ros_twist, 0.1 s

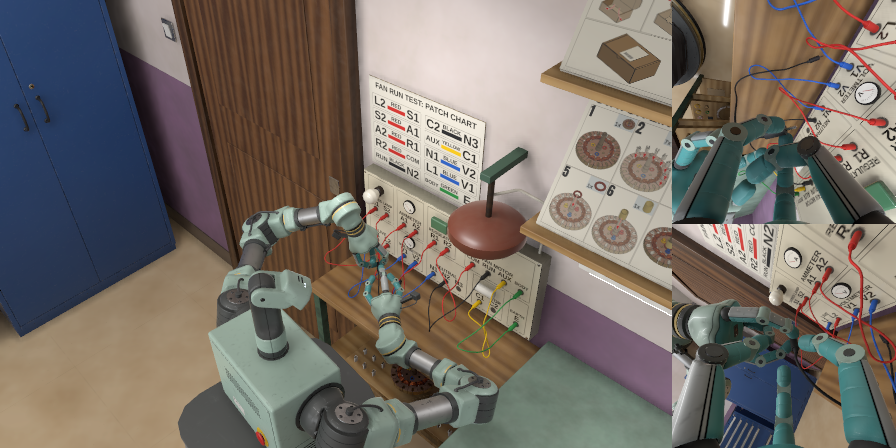R 491 208 231, 52 84 15, 8 13 -99, 40, tips 0 -28 146, 24 14 147, -24 14 147. L 520 264 228, 35 -14 -93, 59 80 9, 19, tips 0 -28 101, 10 -2 143, -13 -5 146. Base. Camera -363 -879 1551, 43 65 -63, 80 -59 -7

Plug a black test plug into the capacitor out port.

right_twist: {linear: {x: 0.016, y: 0.018, z: -0.017}, angular: {x: -0.01, y: 0.03, z: -0.01}}
right_gripper: {position: 0.040}
right_thumb: {thumb_x: 0.000, thumb_y: 0.000, thumb_z: 0.000}
right_index: {index_x: 0.000, index_y: 0.000, index_z: 0.000}
right_middle: {middle_x: 0.000, middle_y: 0.000, middle_z: 0.000}
left_twist: {linear: {x: 0.000, y: 0.000, z: 0.000}, angular: {x: 0.00, y: 0.00, z: 0.00}}
left_gripper: {position: 0.003}
left_thumb: {thumb_x: 0.000, thumb_y: 0.000, thumb_z: 0.000}
left_index: {index_x: 0.000, index_y: 0.000, index_z: 0.000}
left_middle: {middle_x: 0.000, middle_y: 0.000, middle_z: 0.000}
cmd_vel: {linear: {x: 0.000, y: 0.000}, angular: {z: 0.00}}
